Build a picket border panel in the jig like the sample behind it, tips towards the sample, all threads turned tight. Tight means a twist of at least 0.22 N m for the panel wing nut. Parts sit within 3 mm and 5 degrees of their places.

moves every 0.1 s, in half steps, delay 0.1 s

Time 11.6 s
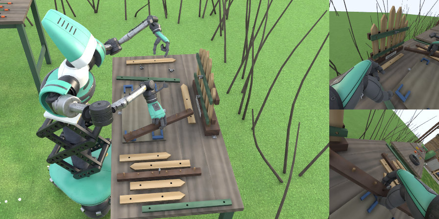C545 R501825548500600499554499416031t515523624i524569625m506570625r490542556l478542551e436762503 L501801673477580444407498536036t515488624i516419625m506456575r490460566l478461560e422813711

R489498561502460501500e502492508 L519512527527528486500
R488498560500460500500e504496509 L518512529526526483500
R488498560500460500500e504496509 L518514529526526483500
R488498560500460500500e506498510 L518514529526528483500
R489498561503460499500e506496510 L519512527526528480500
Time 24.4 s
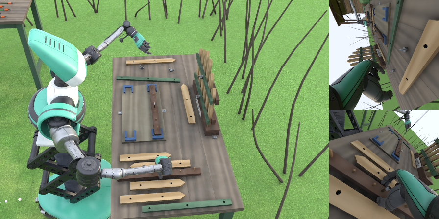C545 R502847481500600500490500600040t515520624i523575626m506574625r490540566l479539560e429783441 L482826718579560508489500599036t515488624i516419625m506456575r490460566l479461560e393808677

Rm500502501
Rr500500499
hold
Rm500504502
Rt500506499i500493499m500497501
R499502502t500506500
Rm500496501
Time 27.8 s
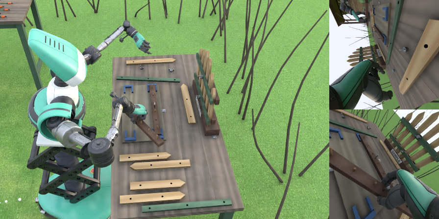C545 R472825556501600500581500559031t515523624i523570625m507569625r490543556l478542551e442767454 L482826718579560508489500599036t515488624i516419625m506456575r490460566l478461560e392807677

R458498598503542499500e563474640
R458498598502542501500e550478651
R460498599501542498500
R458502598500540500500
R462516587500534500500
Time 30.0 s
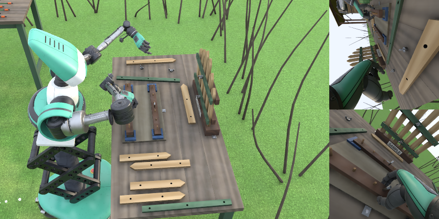C545 R457838593502600500599498511031t515523624i523570625m507569625r490543556l479540553e458767512 L482826718579560508489500599036t515488624i516419625m506456575r490460566l479461560e393807677

hold
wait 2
R502510501503500502500 L502524501
R503520502 L503552502
R503524502503500502500 L504578500
R501518503 L504582500
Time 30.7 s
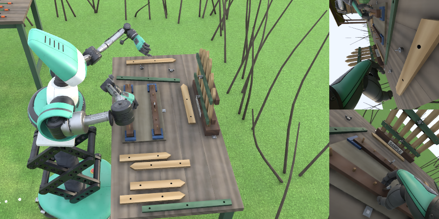C545 R457840593501600501599499511031t515523624i523570625m507569625r490543556l479540554e458769512 L482832718579560508489501599036t515488624i516419625m506456575r490460566l478461560e393808676

R499516502 L503578499
R498516499 L502564501
R500512500 L500548500
L500534500
R500500500 L500520500
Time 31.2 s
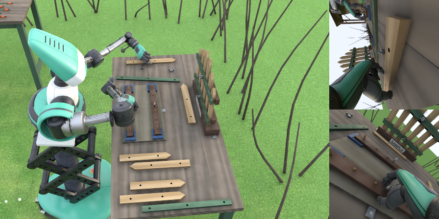C545 R457844593501600502599499511031t515523624i523569625m507569625r490543556l479540554e459771512 L483849718580560508489501599036t515488624i516419625m506456575r490460566l479461560e396812673

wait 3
Rt501511498i499495499m500495499l500499501 Lt502497500i501503500
Rt500504500i500498500m500498500 Lt501495500i500505500
Rt500499500i500501500m500501500l500501500
Rt500499500i500501500m500501500l500501499 Lt502495500i501505500
Rt500498500i500502500m500502500 Lt502496500i501505500
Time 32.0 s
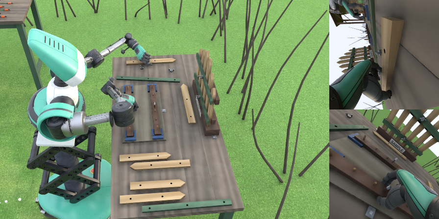C545 R457844593501600502599499511033t515522625i523570626m507570625r490543556l478540554e459771512 L483850718580560508489500599032t513485624i514421625m506456575r490460566l479461560e397812673

Rt500498500i500503500m500503500 Lt502496500i501505500
Rt500495500i500506500m500506500r500499502l501500501 Lt502496500i501505500
Rt500492500i500509500m500509500l501499504 Lt502496500i501505500
Rr500498506 Lt502496500i501505500
Rr500499504l500499504 Lt502496500i501505500
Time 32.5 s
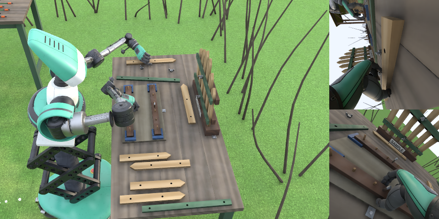C545 R457845593501600502599499511049t515515625i523579626m507579625r490542558l479540556e459771512 L483850718580560508489500599027t513482624i514423625m506456574r490460566l479461560e397812673

Rl500500502 Lt502495500i501506500
Rr500500502l500500502 Lt502500500
Li501506500
Rr500500502 Lt502498500i501503500
Rr500500502 Lt502492499i502508499m500500499r500499499l500500499
Rr500500502 Lt502487498i502513498m500500497r500500497l501500497
R500498500r500500502 Lt503485497i503516497
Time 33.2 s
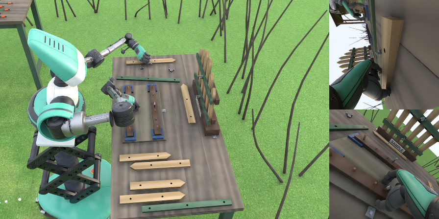C545 R457844593501600502599499511054t515512625i523581626m507581625r490541564l478539559e459771512 L483850718580560508489501599024t514479624i514425626m506456574r490460566l478461559e397812673

R500478500 Lm500500497r500500497l501499497
R500452500r500499501 L499502502t502486497i502516496m500500497r500500497l501500497
R502422501e494458490 Lm500500497r500500497l501500498
R503408495500502500500 Li502516497m500500497r500500497l500500498
R514422469500514500500
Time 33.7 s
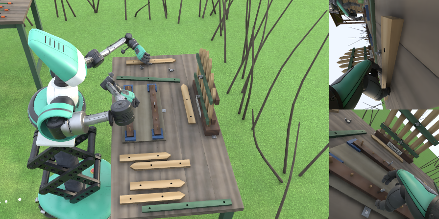C545 R458834593501600503599499510054t515512625i523581626m507581625r490540566l478539559e458767511 L483850718580560508489501599022t513478624i514426625m506456569r490460561l480461555e397812673

R529452440499528502500 Lm500500497r500500497l500500498
R541480420497538501500
R544494414498542499500e500492442 L500498500m500500497r500499498l500499498
R544500414498542499500e498496445 L500484500
R543500416499542502500e496500444 L500462500t502488498i502514498m500499498
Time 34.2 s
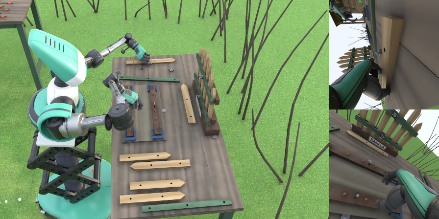C545 R465825576501600502599499484054t515512625i523581626m507581625r490540566l478539559e458762499 L483850718579560508489501599022t514478624i514426625m506456565r491460558l479460552e397812673

R543500416499542502500e495504441 L500430500t501493499i502509499r499499499l500499499
R542500413500540500500e491500445 L498406496t500494499i501508499r499498499
R542502411498540499500e485480447 L498398480t500492498i501509498l500499500
R542500413498542499500e483474450 L500406458t500490498i501511498
R544500414497542501500e485488451 L502442427t500488498i501512498
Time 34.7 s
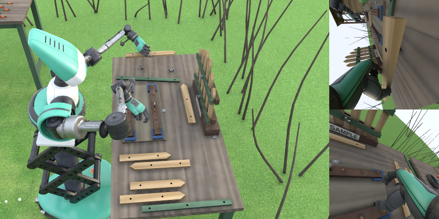C545 R476825555501600502587500450054t515512625i523581626m507581625r490540566l478539559e456761485 L483831716579560508489500599023t515479624i515427625m506455563r490458556l478458551e393810675

R543498416499540502500 L503470402t500486498i501513498
R542500413499540502500 L501496384t501485497i502514497r500499499l500500499
R542500413500542500500 L500498383t501485497i502515497
R544500414498542499500e478480466 L500500383e463550473
R543500416498542499500e479480469 L501500384
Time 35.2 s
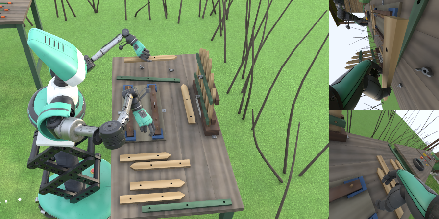C545 R486825533501600501564501423054t515512625i523581626m507581625r490540566l478539559e452761472 L483825691579561509489500599023t514479624i515427626m506455563r490457556l478458551e382822670

R543496416498542499500e482492471 L501500384
R543498416500540500500e484506467 L500498386
R544498414500540500500 L501496384
R541502415499540502500 L501500384
R539500423499538502500 L501500384
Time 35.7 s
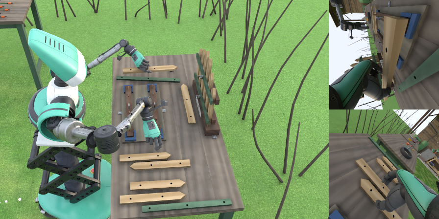C545 R497825512501600501533501406054t515512625i523581626m507581625r490540566l478539559e447760464 L483825663579561509489500599023t514479624i515427626m506455563r490457556l478458551e375831664

R534500434500532500500 L500500386
R527500446498526499500 L500500386500502500500
R520500458498520499500 L500498386
R513500475498512499500 L500498386
L500498386498502499500
